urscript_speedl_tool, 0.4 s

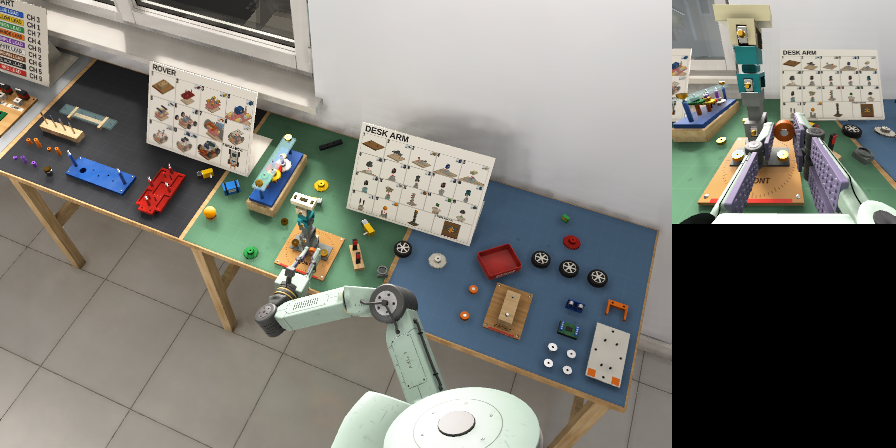R -123 1534 968, 40 12 91, 91 0 -41, 23. Base. Camera 1669, -3 82 57, 100 3 0

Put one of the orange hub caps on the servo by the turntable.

speedl(in_tool([-0.101, -0.114, 0.031, 0.00, 0.27, -0.01]), a=5)
rq_move(224)
set_base([0.000, 0.000, 0.000])
